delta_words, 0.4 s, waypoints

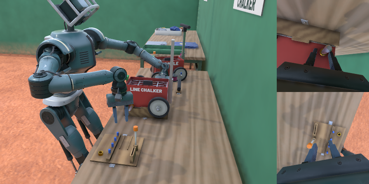R -76 517 926, 4 100 -7, -96 2 -26, 38. L 162 616 1487, -14 59 -80, 98 -1 -18, 38. Base. Camera 1459, 0 38 92, 100 0 0

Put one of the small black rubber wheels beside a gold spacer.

R right 0 L left 2 up 29 away 75 tipaway 0 B500500500
